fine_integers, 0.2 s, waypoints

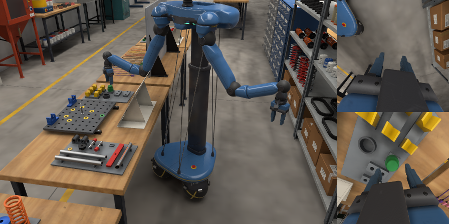R 337 -590 109, 2 -3 -100, -17 -98 3, 67. L 37 745 148, 0 1 -100, 0 100 1, 47. Base. Camera 1526 1353 1028, -61 -63 -48, -72 70 -2
33745,-59000,10939,31001,-2656,345,6700,3742,74510,14756,-59,-31385,-213,4736,0,0,0

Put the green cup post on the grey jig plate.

33797,-58950,10214,31183,-2641,126,6700,3732,74516,14745,-59,-31385,-217,4736,1,-7,5
